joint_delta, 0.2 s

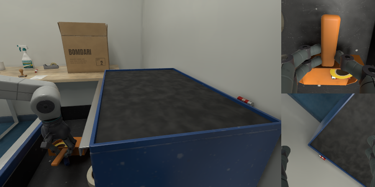R joints 155 13 -111 71 140 -102 -36, 577 -62 1260, 0 0 -100, 0 100 0, 126, tips 0 -75 146, 12 74 147, -12 74 147. L joints 57 85 -66 111 -108 70 156, 448 429 736, 7 9 -99, -60 80 3, 17, tips 0 17 145, 12 -17 146, -12 -17 146. Torso joints 179. Camera 262 -63 1159, 77 52 -37, 56 -83 1

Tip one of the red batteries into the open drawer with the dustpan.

L501497502486521507482485t500468482i500524490m500527486
